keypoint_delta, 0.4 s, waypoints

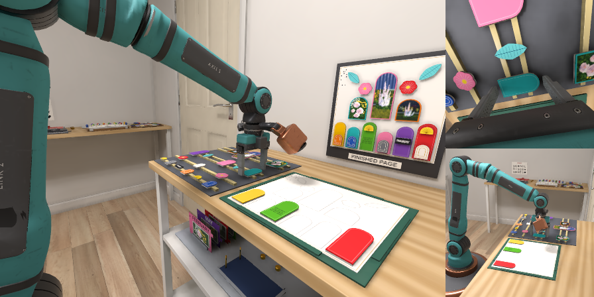R 102 225 668, 0 100 -1, 79 0 61, 92. Base. Camera 249, 0 23 97, 100 -1 0

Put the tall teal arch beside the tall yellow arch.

R501501499513499512486499492 B500500500
